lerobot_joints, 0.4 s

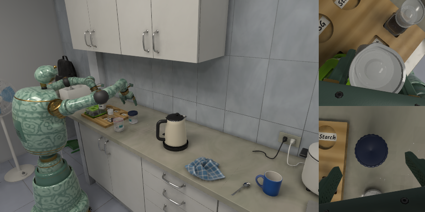R joints 131 56 -117 91 -101 77 -7, 604 -335 193, 40 12 -91, 30 -95 1, 106. L joints 106 16 -86 94 -115 85 -8, 513 -52 163, 19 -36 -91, -89 -46 0, 54. Torso joints 278. Base. Camera -428 -1645 818, 68 64 -37, 68 -74 -3
{"right_j1.pos": 131.0, "right_j2.pos": 55.6, "right_j3.pos": -117.1, "right_j4.pos": 90.9, "right_j5.pos": -101.5, "right_j6.pos": 76.8, "right_j7.pos": -6.5, "right_grip.pos": 96, "left_j1.pos": 106.4, "left_j2.pos": 15.8, "left_j3.pos": -86.1, "left_j4.pos": 93.9, "left_j5.pos": -115.0, "left_j6.pos": 85.5, "left_j7.pos": -7.9, "left_grip.pos": 49, "t1.pos": 278.2, "forward.pos": 0.0, "left.pos": 0.0, "turn_left.pos": 0.0}

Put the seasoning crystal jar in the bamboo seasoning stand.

{"right_j1.pos": 131.0, "right_j2.pos": 55.6, "right_j3.pos": -117.1, "right_j4.pos": 90.9, "right_j5.pos": -101.5, "right_j6.pos": 76.8, "right_j7.pos": -6.5, "right_grip.pos": 96, "left_j1.pos": 102.6, "left_j2.pos": 11.4, "left_j3.pos": -87.3, "left_j4.pos": 86.4, "left_j5.pos": -108.9, "left_j6.pos": 82.4, "left_j7.pos": -29.0, "left_grip.pos": 39, "t1.pos": 278.3, "forward.pos": 0.0, "left.pos": 0.1, "turn_left.pos": 0.0}
